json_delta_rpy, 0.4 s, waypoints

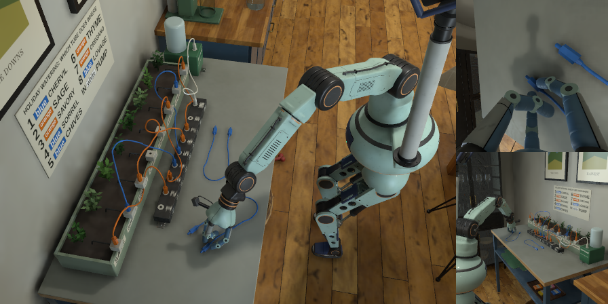R 508 589 849, 32 50 -81, -45 -67 -59, 24, tips 0 26 109, 15 9 146, -15 9 147. Base. Camera 337 1204 2072, 11 -63 -77, -98 -18 1

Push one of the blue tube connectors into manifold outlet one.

{"arm": {"position": {"x": 1.2, "y": 2.1, "z": -6.6}, "thumb": {"thumb_x": 0.0, "thumb_y": 0.0, "thumb_z": -0.7}, "index": {"index_x": 0.4, "index_y": 0.2, "index_z": -0.2}, "middle": {"middle_x": 0.4, "middle_y": 0.6, "middle_z": -0.6}}, "base": {"forward": 0.1, "left": 0.1, "turn_left": 0.0}}
